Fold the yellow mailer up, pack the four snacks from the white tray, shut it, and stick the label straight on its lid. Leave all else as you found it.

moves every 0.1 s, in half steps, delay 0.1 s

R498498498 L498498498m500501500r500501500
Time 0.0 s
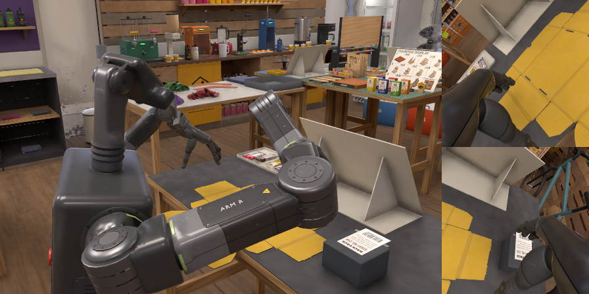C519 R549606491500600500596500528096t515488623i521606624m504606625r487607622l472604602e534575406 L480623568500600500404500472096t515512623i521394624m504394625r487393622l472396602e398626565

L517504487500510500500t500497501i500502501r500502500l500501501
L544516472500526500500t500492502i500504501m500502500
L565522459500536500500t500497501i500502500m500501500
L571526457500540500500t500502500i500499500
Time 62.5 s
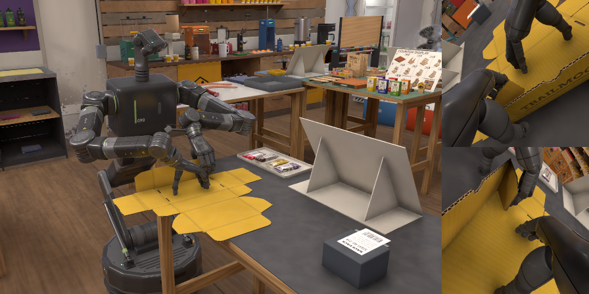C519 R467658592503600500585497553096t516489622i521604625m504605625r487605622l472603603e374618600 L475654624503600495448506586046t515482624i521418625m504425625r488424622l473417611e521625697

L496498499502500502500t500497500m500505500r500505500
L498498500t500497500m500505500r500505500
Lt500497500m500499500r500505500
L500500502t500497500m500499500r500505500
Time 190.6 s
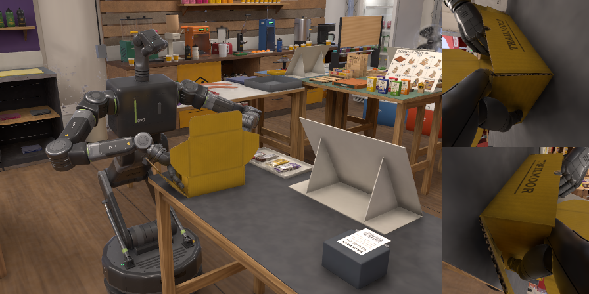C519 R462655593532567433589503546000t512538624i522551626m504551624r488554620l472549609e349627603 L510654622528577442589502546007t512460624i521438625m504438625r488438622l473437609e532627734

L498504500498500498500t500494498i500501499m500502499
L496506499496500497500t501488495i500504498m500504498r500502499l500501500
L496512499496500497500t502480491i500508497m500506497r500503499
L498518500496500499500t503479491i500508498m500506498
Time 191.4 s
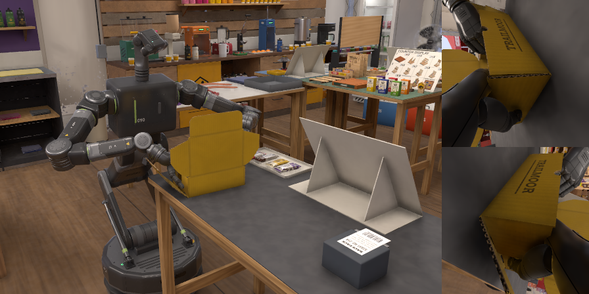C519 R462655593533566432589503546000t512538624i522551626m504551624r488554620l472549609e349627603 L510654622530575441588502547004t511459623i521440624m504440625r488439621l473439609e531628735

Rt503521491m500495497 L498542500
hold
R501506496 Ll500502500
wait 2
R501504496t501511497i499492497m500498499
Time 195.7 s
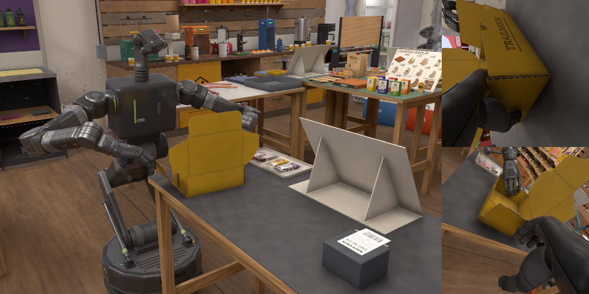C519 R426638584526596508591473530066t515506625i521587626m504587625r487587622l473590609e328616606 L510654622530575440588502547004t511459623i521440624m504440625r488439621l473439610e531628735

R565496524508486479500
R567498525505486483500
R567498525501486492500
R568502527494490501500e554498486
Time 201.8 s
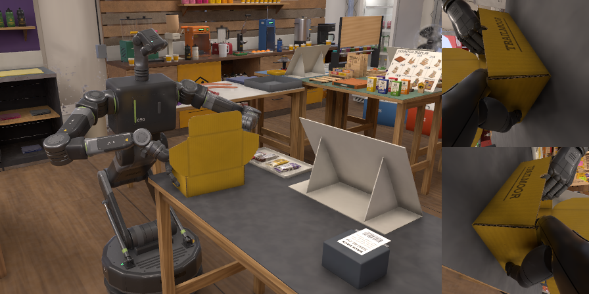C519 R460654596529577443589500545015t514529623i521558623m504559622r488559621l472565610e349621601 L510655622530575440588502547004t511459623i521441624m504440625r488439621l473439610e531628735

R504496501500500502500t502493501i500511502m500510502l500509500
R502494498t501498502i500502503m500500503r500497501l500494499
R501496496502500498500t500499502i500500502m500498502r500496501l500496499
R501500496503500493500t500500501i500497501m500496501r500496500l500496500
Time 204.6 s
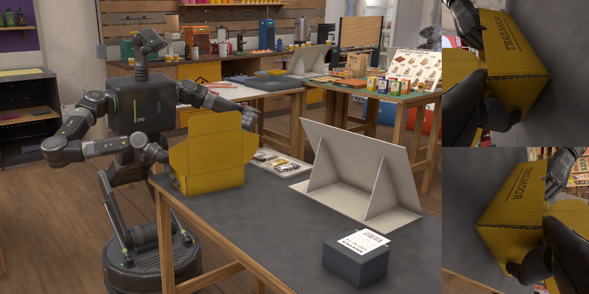C519 R460654597536572440589493545004t512530624i518548624m504549625r487550622l471551610e346624603 L510655622530575440588502547004t510459623i521440624m504440625r488439621l472439610e531628734

R503542494500500502500t505525492
hold
hold
R503538494500500502500
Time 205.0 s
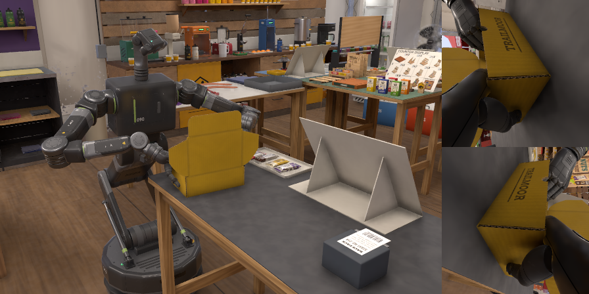C519 R460654597536572440589494545004t511529624i518548624m504549624r488550622l471551609e346625603 L510655622530575440588502547004t510459623i521440624m504440625r488439621l472439610e531628734

hold
hold
hold
R498522491t506525492i501490496
R494508491t505519495i501492497m500497499r500498499l501499500
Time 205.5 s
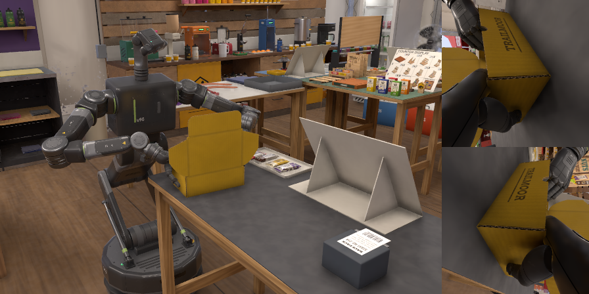C519 R460655597535572440589494545004t511529624i518548624m504549624r488550622l471551609e346625603 L510655622530575440588502547004t510459623i521440624m504440625r488439621l472439610e531628734

R494506491t501506499i501497499m500498500r500499500
Rt499498500i500499499m500500499r500500499l500500499
R498508491t499498500i499500499m500500499r500501500l499502500
Rt499497500i499501499m500501499r500502499
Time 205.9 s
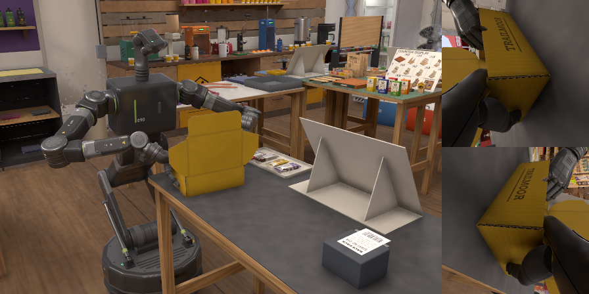C519 R459654597535572440589495546006t511529624i519550625m504551625r488551622l471551610e345624603 L510655622530575440588502547004t510459623i521440624m504440625r488439621l472439610e531628735

Rt500497500m500502500r500502500l500502500
Rt501495500i499507500m500507500r500507500l500506500
Rt502492500i500516501m500513500r500517500l502513500
Rt503492500i501522499m500518500r500514500l501517500
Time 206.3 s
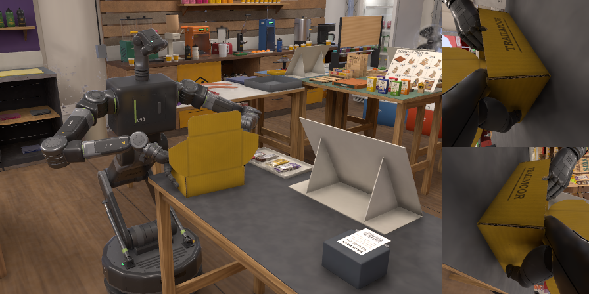C519 R459654596535572440589495545013t511525624i518553624m504554625r487555622l471555609e345624603 L510655622530575440588502547004t510459623i521440624m504440625r488439621l472439610e531628735

Rt503496500i503515500r500509500
Rt502501500i503506500r500505500l500508499
Rt501504500i502500501m500502501
Rl500502500
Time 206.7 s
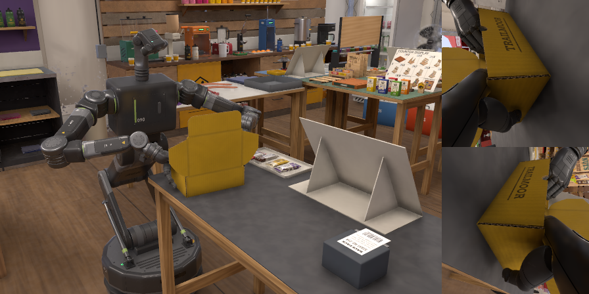C519 R459654596535572440589495545038t514519624i520573625m504571625r487569622l472572609e345624603 L510655622530575440588502547004t510459623i521440624m504440625r488439621l472439610e531628735

hold
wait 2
R497500495
R495468495502500500500
R494434497506500503500e499454484
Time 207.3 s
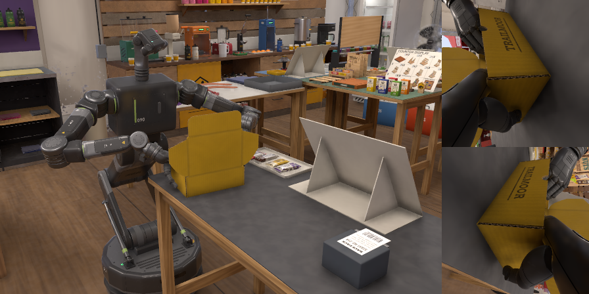C519 R459654596534572440589495545034t515522624i521572625m504572626r487571622l472574609e345624603 L510655622530575440588502547004t510459623i521440624m504440625r488439621l472439610e531628735

R495428503515498507500
R495446505524498513500
R497462504529500518500
R497468504531500518500
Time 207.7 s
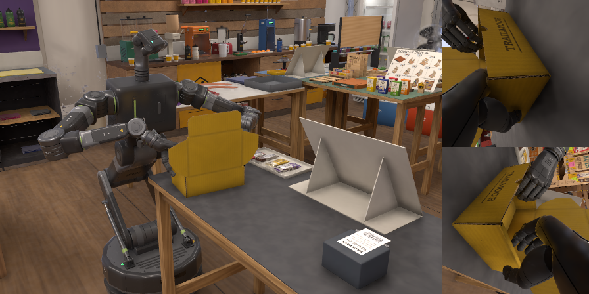C519 R457642597531579447589495545034t515522624i521572625m504572626r487571622l472574609e346615600 L510655622530575440588502547004t510459623i521440624m504440625r488439621l472439610e531628735

R499472506529500518500
R497474504529500518500
R494476501532506516500
R490478498532512512500
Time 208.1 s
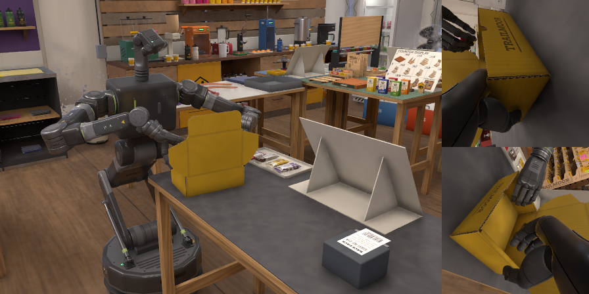C519 R456636599520591465590497544034t515522624i521572625m504572626r487571622l472574609e351609598 L510655622530575440588502547004t510459623i521440624m504440625r488439621l472439610e531628735

R489482496534516513500
R489482494532518512500
R489484494532518514500
R487484493532518512500
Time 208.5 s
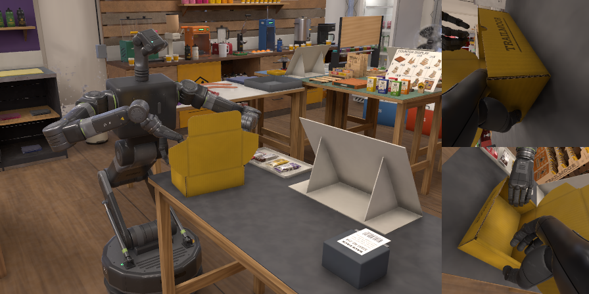C519 R453632599509599486594496534034t515522624i521572625m504572626r487571622l472574609e353606597 L510655622530575440588502547004t510459623i521440624m504440625r488439621l472439610e531628735

R485486491531520510500
R482486486529524510500
R479490484527526507500e482490501
R475494481524530504500
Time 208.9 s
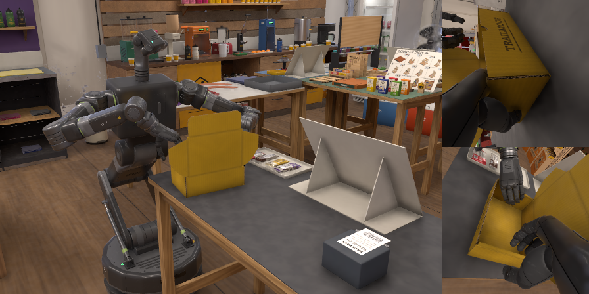C519 R449628599501600507598498519034t515522624i521572625m504572626r487571622l472574609e353605597 L510655622530575440588502547004t510459623i521440624m504440625r488439621l472439610e531628735

R472498478520532502500
R470498478516534501500
R468500476514536501500
R468502476513536498500
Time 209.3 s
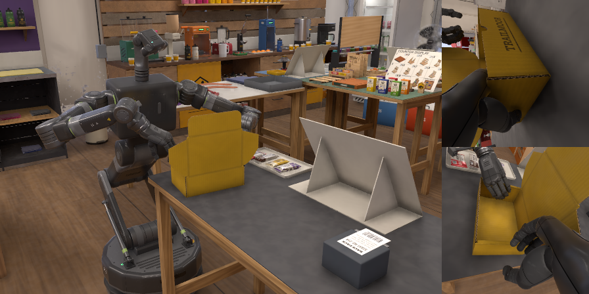C519 R443627596503598522600498496034t515522624i521572625m504572626r487571622l472574609e346605598 L510655622530575440588502547004t510459623i521440624m504440625r488439621l472439610e531628735

R470502474513536498500
R473502472515536499500t500496500i500503500m500503500r500504500l500504500
R481500470515534497500t500495500i500505500m500505500r500505500l500505500
R488500467515534497500i500504500
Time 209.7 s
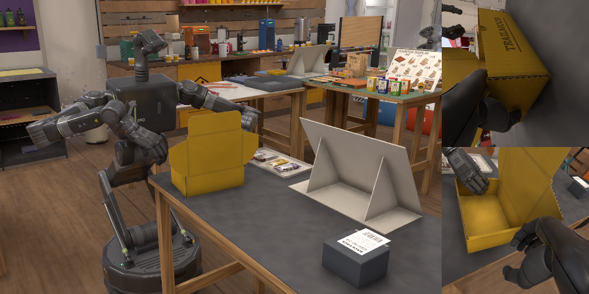C519 R437627591511595529595498470036t515522624i521572625m504572626r487572622l472575609e337605601 L510655622530575440588502547004t510459623i521440624m504440625r488439621l472439610e531628735

R499498463517534495500
R507498461520534494500
R514498458520532492500
R518498457518532491500e504498499
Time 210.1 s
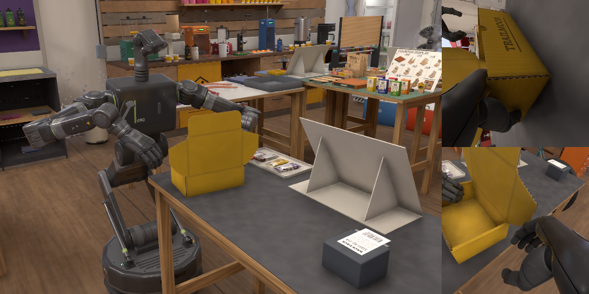C519 R436627584522590537585500448044t515518624i521576625m504577626r487576622l472579609e333606602 L510655622530575440588502547004t510459623i521440624m504440625r488439621l472439610e531628735

R521498455518532491500
R520498457520532492500
R521500463520530494500
R524498468518528493500
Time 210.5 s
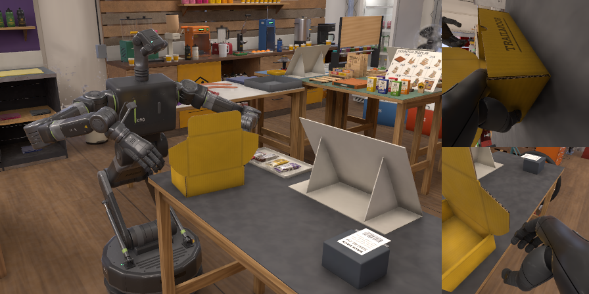C519 R440626576537583542571504430044t515518624i521576625m504577626r487576622l472579609e335606601 L510655622530575440588502547004t510459623i521440624m504440625r488439621l472439610e531628735

R528498481511520494500
R529500495507514495500
R540500514505508497500
R549500532
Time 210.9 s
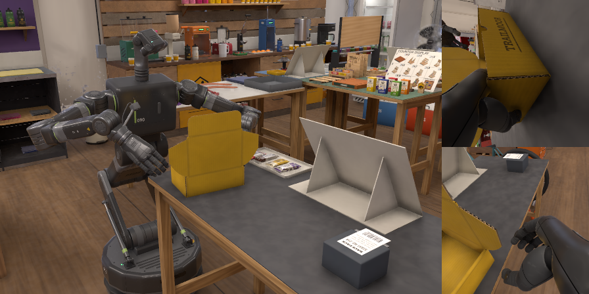C519 R445625572547577543560508421044t515518624i521576625m504577626r487576622l472579609e338606600 L510655622530575440588502547004t510459623i521440624m504440625r488439621l472439610e531628735

R528502544498502500500
R499502551494502497500
R482506554491500494500e453498513
R485510556489500492500
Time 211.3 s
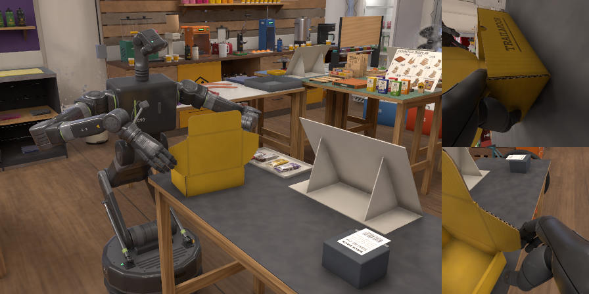C519 R450625580549577541558506419044t515518624i521577625m504577626r487576622l472579609e339607600 L510655622530575440588502547004t510459623i521440624m504440625r488439621l472439610e531628735

R496510554489500492500
R507510550489498492500
R516508542489498492500i501497500
R523506531489498492500
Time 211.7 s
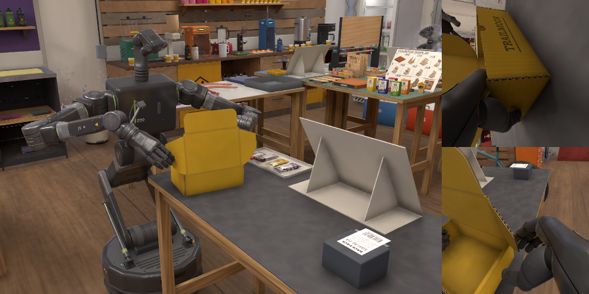C519 R448626590554577535558496419045t515518624i520578625m504577626r487576622l472579609e331608603 L510655622529574440589502546004t510459623i521440624m504439625r488439622l472439610e531628735

R536502525484498489500
R543500522480498486500i501498500
R513498509486498489500
R474494489
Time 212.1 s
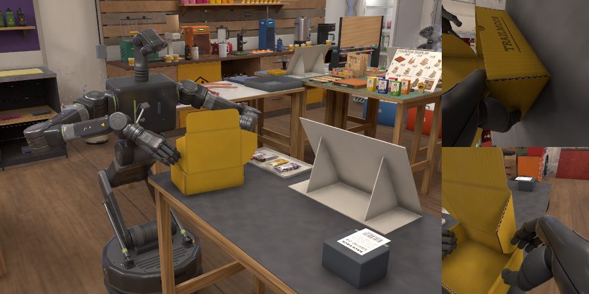C519 R454627596560575526558482420044t515518624i521575625m504577626r487576622l472579609e334611603 L510655622529574440589502546004t510459623i521440624m504439625r488439622l472439610e531628735

R448492474
R442492471
R442494471i500500501
R448494474i499501500e450476525
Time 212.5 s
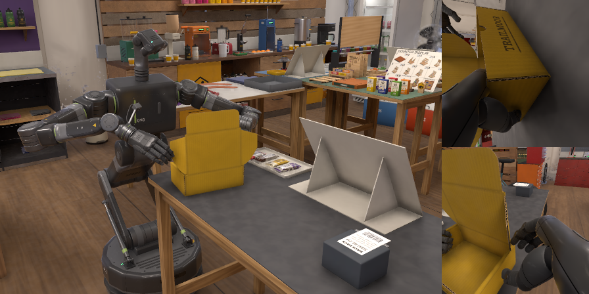C519 R446625592562575525558479421043t515518624i522575625m504577626r487576622l472579609e325609606 L510655622529574440589502546004t510459623i521440624m504439625r488439622l472439610e531629735

R468496484
R489498492
hold
hold
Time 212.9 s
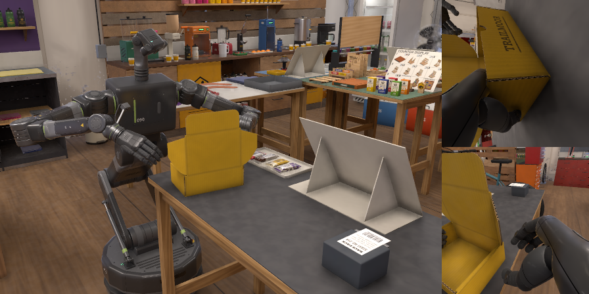C519 R438624589562575525558479421044t515518624i521576625m504577626r487576622l472579609e318606610 L510655622530574440589502546004t510459623i521440624m504439625r488439622l472439610e531628735

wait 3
R507502497
R509502498
R507502497
hold
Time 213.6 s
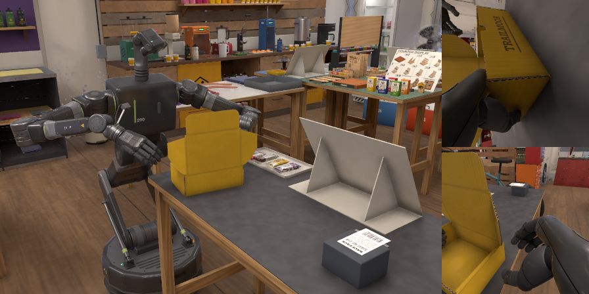C519 R438624589562575525558479421044t515518624i521576625m504577626r487576622l472579609e318606609 L510655622530574440589502546004t510459623i521440624m504439625r488439622l472439610e531628735

hold
L496520497
L493506497t506481492m500505498r500503499l500501499
L491504494t502493498i500502499m500502499r500501500l500501500
L494504497t500501500i500499500m500499500r500499500l500499500
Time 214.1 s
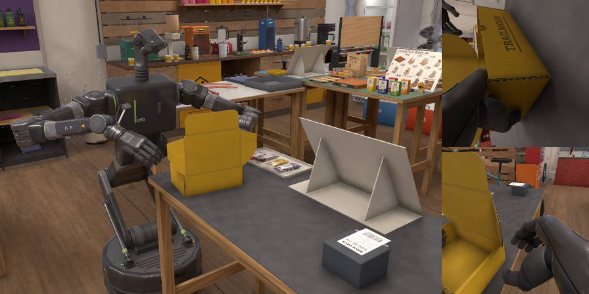C519 R439624589561575525558479421044t515518624i521576625m504577626r487576622l472579609e318606609 L509655622530575440589501546004t510459623i521440624m504439625r488438622l472438610e531628734

Lt500501500i500498500m500499500r500499500l500499500
Lt500501500i500498500m500498500r500498500l500498500
Lt500501500i500497500m500497500r500497500l500497500
Lt501507500i500494501m500494500r500494500l500493500
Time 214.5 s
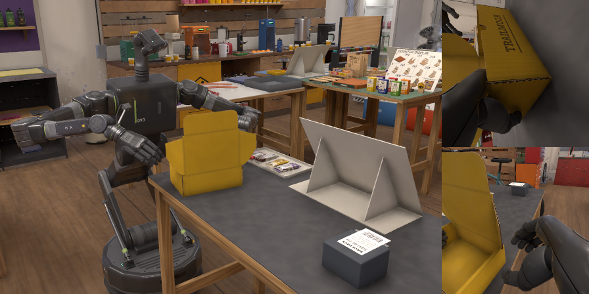C519 R439624588562575525558479421044t515518624i521576625m504577626r487576622l472579609e318606609 L509655621530574439589501546009t510462623i521438624m504438625r487437622l473437610e531629734

Lt504517500i500489501m500491500r500491500l500491500
Lt504515501m500494500r500494500l500492499
R500500502 Lt503509500i500496500
Lt502502500i500501500
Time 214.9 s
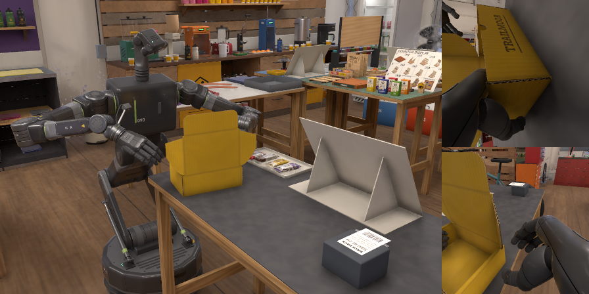C519 R439624588562575525558479421044t515518624i521576625m504577626r487576622l472579609e318606609 L509655621530574439589502546032t513475624i521428625m504429625r487428622l473428610e531629734

Lt501500500
Li500501500
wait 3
L500496502
L499464504
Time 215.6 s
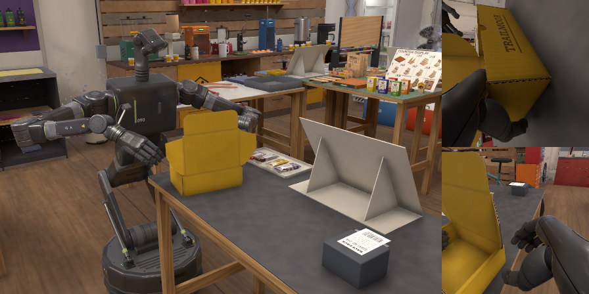C519 R439624588561575525558479421044t515518624i521576625m504577626r487576622l472579609e318606609 L509655621530574439589502546033t515478624i521429625m504429625r487428622l473426609e531629734

L501428506502500500500
L500414508511500504500
L498428510522502510500
L499440508530502514500
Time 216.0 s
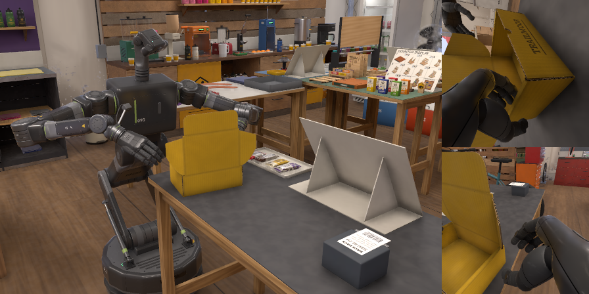C519 R439624589561575525558479421044t515518624i521576625m504577626r487576622l472579609e318606609 L509642623528578444589501546033t515477624i521429625m504429625r487428622l473426609e533624732

L499446506532502514500
L499450506532502514500
L498454510528500513500t500504500i500496500m500496500r500496500l500497500
L504468521518486514500t500509500i500491500m500491500r500491500l500491500
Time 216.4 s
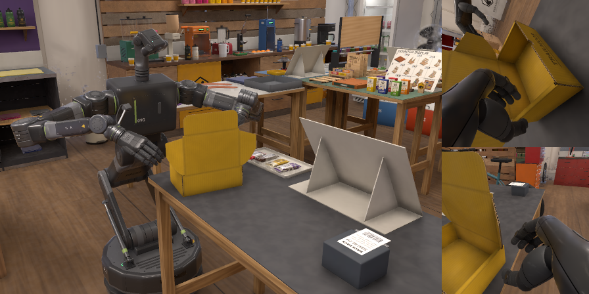C519 R439625588561575525558479421044t515518624i521576625m504577626r487576622l472579609e318606609 L508632625519591462590500544034t515478624i521429625m504429625r487428622l473426609e533617722

L512486535508470512500t500514500i500486500m500486500r500487500l500487500
L516496542502462509500t500517500i500484500m500483500r500485500l500485499e514490558
L516498542502462509500i500488500r500488500l500490499
L515498541502462509500l500495499
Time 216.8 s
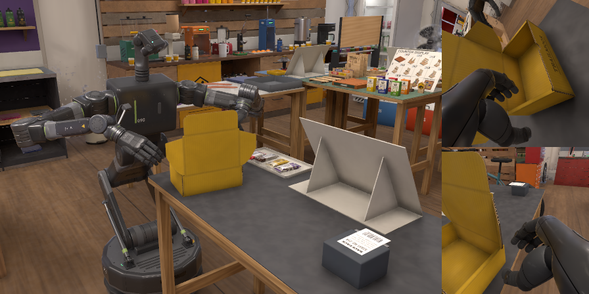C519 R439625589561575525558479421044t515518624i521576625m504577626r487576622l472579609e318606609 L510629632518594471579503562067t514494624i521412625m504412625r487412622l473409608e535613726

L515498541502462509500
L515498541502462509500
L517496540500462510500
L517496540500462508500
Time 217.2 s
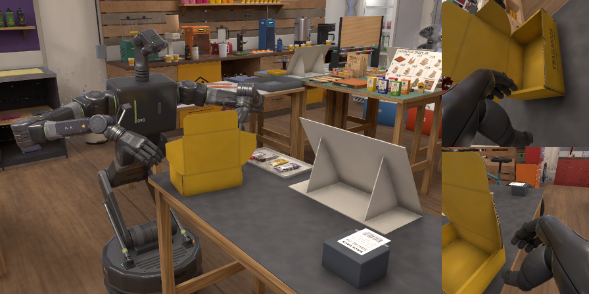C519 R439625588561575525558479421044t515518624i521576625m504577626r487576622l472579609e318606609 L514629640519596478558507581075t514498624i521408625m504408625r487408622l473407608e536612738

L515498541502462509500
L515498541502462509500
L516498542502462509500
L516498542502462509500
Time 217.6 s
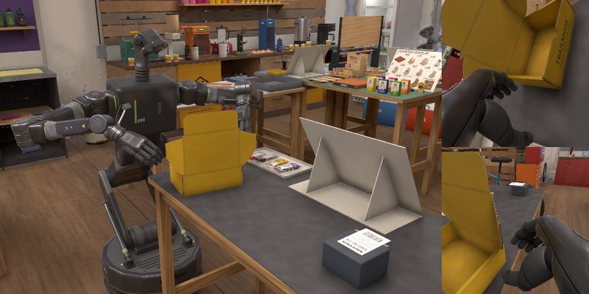C519 R439625589561575525558479421044t515518624i521576625m504577626r487576622l472579609e318606609 L517629649518597484533509594075t514498624i521408625m504408625r487408622l473407608e536609748

L515498541502464509500
L515498539502464509500
L517498540502462509500
L516498542502462509500
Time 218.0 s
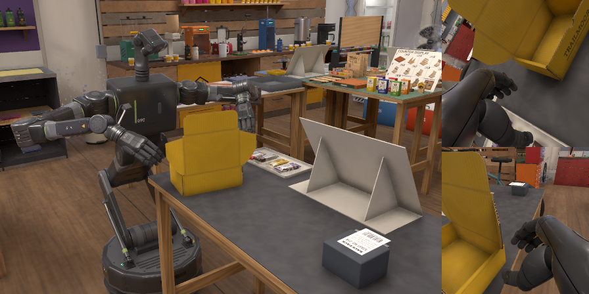C519 R439625589561575525558479421044t515518624i521576625m504577626r487576622l472579609e318606609 L521629657515598490507509599075t514498624i521408625m504408625r487408622l473407608e535606757

L515498541502462509500
L516500542502462509500
L516504542502462511500
L516510542502462509500
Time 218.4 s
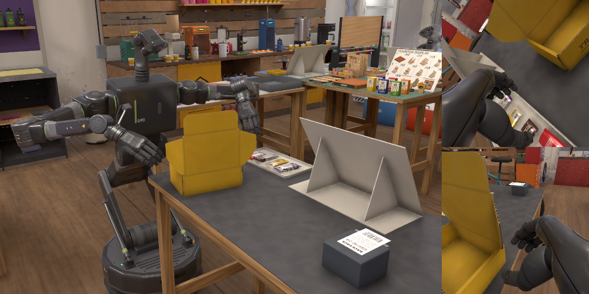C519 R439625589561575525558479421044t515518624i521576625m504577626r487576622l472579609e318606609 L524629666511599495479507597075t514498624i521408625m504408625r487408622l473407608e533603764

L516518542502462509500
L515532541502462509500
L516546542502462509500
L516562542502462509500
